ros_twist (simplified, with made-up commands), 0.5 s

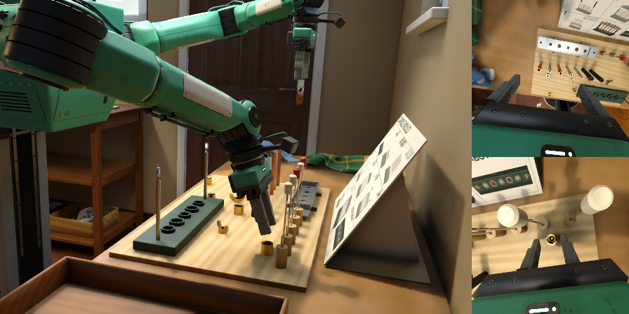R 630 -139 74, 34 0 -94, 0 -100 0, 38. L 617 296 350, 0 0 -100, 0 -100 0, 110. Base. Camera 778 -922 387, -26 94 -22, 96 28 4

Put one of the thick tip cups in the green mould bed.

right_twist: {linear: {x: 0.000, y: 0.000, z: -0.070}, angular: {x: 0.00, y: 0.00, z: 0.00}}
right_gripper: {position: 0.038}
left_twist: {linear: {x: 0.000, y: 0.000, z: 0.000}, angular: {x: 0.00, y: 0.00, z: 0.00}}
left_gripper: {position: 0.110}
cmd_vel: {linear: {x: 0.000, y: 0.000}, angular: {z: 0.000}}
